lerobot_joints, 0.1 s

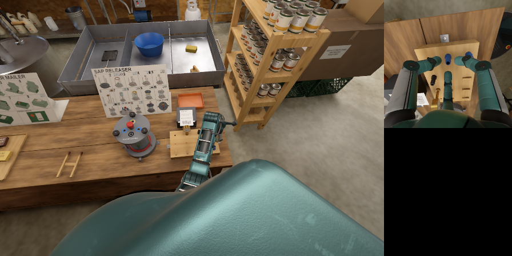R joints 62 22 81 -10 -65 -165, 295 -442 87, -1 0 -100, -24 97 0, 32, tips 0 -25 153, 21 12 152, -21 12 152. Torso joints 759. Base. Head -46 57. Camera 78 -50 840, 37 -39 -84, -72 -69 0
{"j1.pos": 62.0, "j2.pos": 22.1, "j3.pos": 81.4, "j4.pos": -10.3, "j5.pos": -65.0, "j6.pos": -164.7, "grip.pos": 21, "thumb_x.pos": 0.0, "thumb_y.pos": -24.5, "thumb_z.pos": 152.6, "index_x.pos": 20.7, "index_y.pos": 11.9, "index_z.pos": 152.3, "middle_x.pos": -20.7, "middle_y.pos": 12.0, "middle_z.pos": 151.9, "t1.pos": 759.1, "forward.pos": 0.0, "left.pos": 0.0, "turn_left.pos": 0.0, "pan.pos": -46.1, "tilt.pos": 57.3}

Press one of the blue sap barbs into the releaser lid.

{"j1.pos": 62.0, "j2.pos": 21.8, "j3.pos": 78.6, "j4.pos": -10.6, "j5.pos": -61.8, "j6.pos": -164.1, "grip.pos": 22, "thumb_x.pos": 0.0, "thumb_y.pos": -24.4, "thumb_z.pos": 151.9, "index_x.pos": 20.7, "index_y.pos": 12.5, "index_z.pos": 152.4, "middle_x.pos": -21.2, "middle_y.pos": 11.8, "middle_z.pos": 152.1, "t1.pos": 759.2, "forward.pos": 0.0, "left.pos": 0.0, "turn_left.pos": 0.0, "pan.pos": -46.1, "tilt.pos": 57.3}
